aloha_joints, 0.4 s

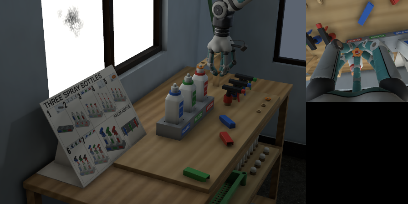R joints 13 26 101 0 53 -38, 585 -116 214, 0 0 -100, 90 44 0, 23, tips 0 -19 146, 18 -6 146, 12 16 146, -11 16 146, -17 -6 146. Torso joints 674. Base. Camera -51 1645 882, 43 -81 -40, -88 -47 1
[0.219, 0.458, 1.764, 0.001, 0.920, -0.669, 0.14, 0.000, -0.019, 0.146, 0.018, -0.006, 0.146, 0.012, 0.016, 0.146, -0.011, 0.016, 0.146, -0.017, -0.006, 0.146, 0.674, 0.000, 0.000, 0.000]

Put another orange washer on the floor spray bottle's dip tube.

[0.066, 0.561, 1.505, 0.003, 1.072, -0.648, 0.05, 0.000, -0.015, 0.144, 0.013, -0.004, 0.143, 0.009, 0.011, 0.143, -0.008, 0.010, 0.143, -0.013, -0.004, 0.143, 0.674, 0.000, 0.000, 0.000]
